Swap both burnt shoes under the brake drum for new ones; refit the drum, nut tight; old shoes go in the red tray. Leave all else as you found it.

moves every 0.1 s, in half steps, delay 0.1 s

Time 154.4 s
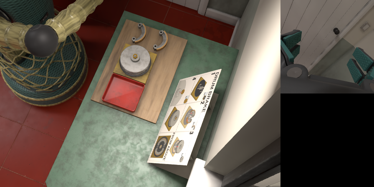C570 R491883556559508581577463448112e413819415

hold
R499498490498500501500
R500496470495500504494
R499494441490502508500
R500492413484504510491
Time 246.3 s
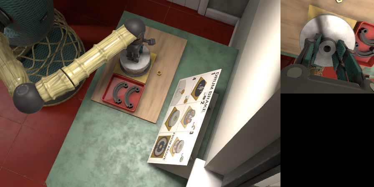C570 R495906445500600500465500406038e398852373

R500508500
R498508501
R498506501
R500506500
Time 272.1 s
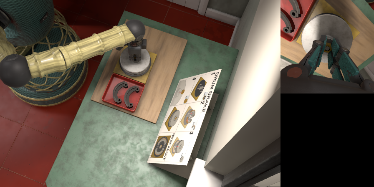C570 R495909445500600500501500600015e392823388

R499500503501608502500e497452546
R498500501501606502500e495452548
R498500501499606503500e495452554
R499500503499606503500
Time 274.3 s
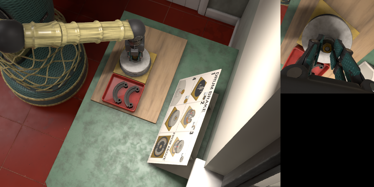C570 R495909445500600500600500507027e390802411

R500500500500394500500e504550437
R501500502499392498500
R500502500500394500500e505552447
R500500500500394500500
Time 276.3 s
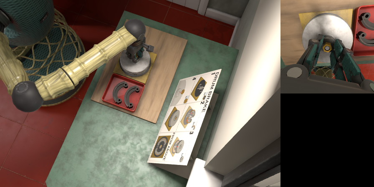C570 R495909445500600500442500419027e398849374

R500500500500394500500
R500502500500394500500e508532491
R501500502500398500500e508532493
R501500502500430500500
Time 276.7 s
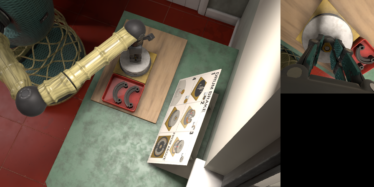C570 R495909445500600500517500401027e399856372

R500500500500470500500
hold
R499500503500500500473
R501500502
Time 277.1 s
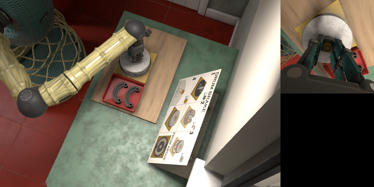C570 R495909445500600500539500408027e400859371

hold
hold
hold
hold
R500498500500544500500e499490503
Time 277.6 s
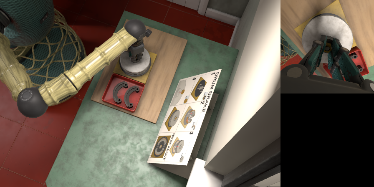C570 R495909445500600500539500408015e400859371

R500498500500586500500
R500498500500602500500e494472506
R500498500500606500500
R500498500500606500500e492470509
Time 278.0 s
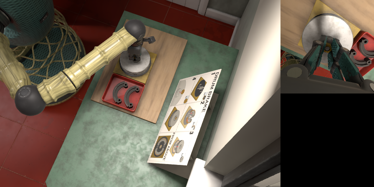C570 R495909445500600500479500402015e399855372

R501498502500606500500
R501498502500606500500e494468513
R501498502500606500500
R500498500500608500500e494466513
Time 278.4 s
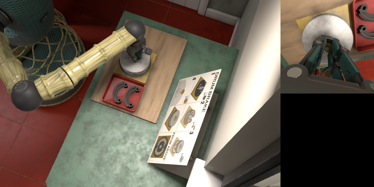C570 R495909445500600500415500447015e397848374

R500498500501608502500
R500498500501606502500e493464517
R501498502500606500500
R501498502500606500500e493460522
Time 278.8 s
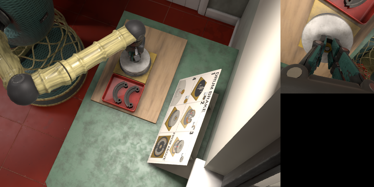C570 R495909445500600500403500525015e395840377

R501498502501608502500e494462521
R501498502501606502500e493460523
R501498502500606500500e493456528
R501498502500606500500e491456530
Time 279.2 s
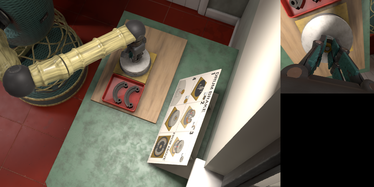C570 R495909445500600501451500587015e394832382

R501498502501606502500e493454534
R501498502501606502500e493454536
R501498502500608500500e494452538
R501498502498606501500
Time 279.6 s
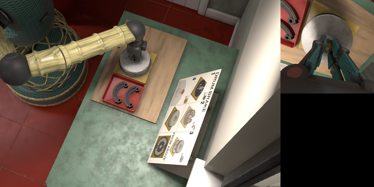C570 R495909445500600501529499596015e392822389

R501498502498606501500e493450549
R501498502500606500500
R501498502500608500500e493452555
R501498502500608500500
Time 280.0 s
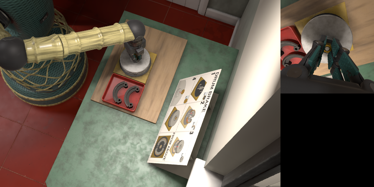C570 R495909445500600500589499545015e391811399

R501498502501602502500e498454562
R501498502500566500500
R501498502498524501500
hold
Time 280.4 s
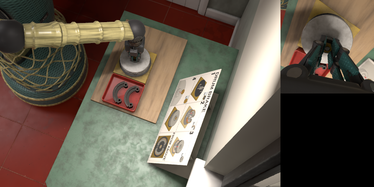C570 R495909445500600500599500489015e390802411

hold
R500498500500500500512
hold
hold
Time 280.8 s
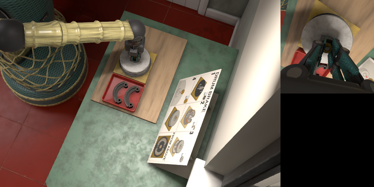C570 R495909445500600500599500486021e390802412

R498500501500498500500
R500500500500478500500
R501500502500438500500e502530455
R500500500500406500500
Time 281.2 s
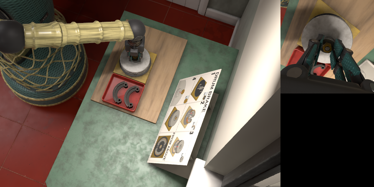C570 R495909445500600500600500499027e390803411

R499502498500394500500e503552435
R500500500500392500500
R501500502500394500500e507552445
R500500500500394500500
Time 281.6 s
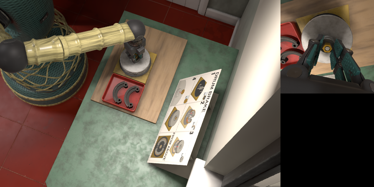C570 R495909445500600500571500571027e391813398

R500502500500394500500e506550456
R501500502500392500500
R500500500500394500500e509548463
R498500501500394500500e509548463
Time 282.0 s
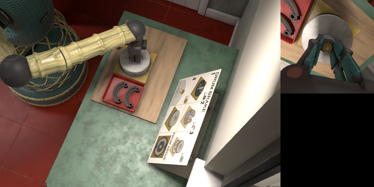C570 R495909445500600500498500600027e392823388

R498502501500394500500
R501502502500394500500e508544474
R501500502499392498500e508546474
R500500500500394500500e509544476
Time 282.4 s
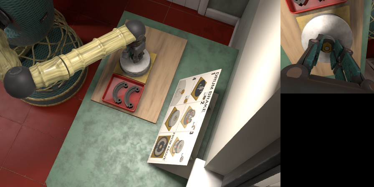C570 R495909445500600500427500568027e394833381

R500500500500394500500
R501500502500392500500e509538482
R501500502500392500500e509542482
R500500500499394498500
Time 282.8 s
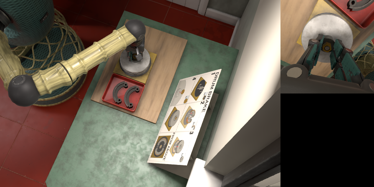C570 R495909445500600500400500494027e396842377

R500500500499394498500e508536487
R500500500500394500500
R500502500498394501500e509536489
R501500502500394500500
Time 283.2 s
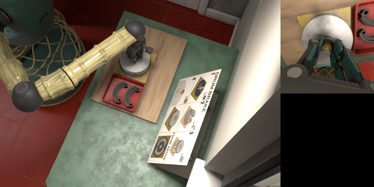C570 R495909444500600500435500424027e397849374

R499500503500392500500e507534489
R500500500499394498500
R500502500500396500500e508530493
R501500502500414500500
